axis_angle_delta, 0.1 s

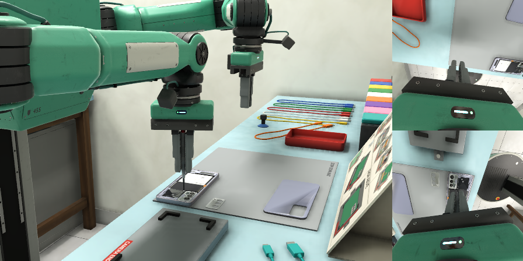R 486 -87 61, 1 -1 -100, -95 -33 0, 8. L 520 198 131, -1 0 -100, -1 -100 0, 8. Base. Camera 807 -786 337, -38 89 -26, 92 39 0

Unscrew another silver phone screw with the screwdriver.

right position: 0.0 0.0 -0.7; rotation: 0.00 0.00 1.00 30.4; gripper: 0.0
left position: 0.0 0.0 0.0; gripper: 0.9
base: 0.0 0.0 0.0
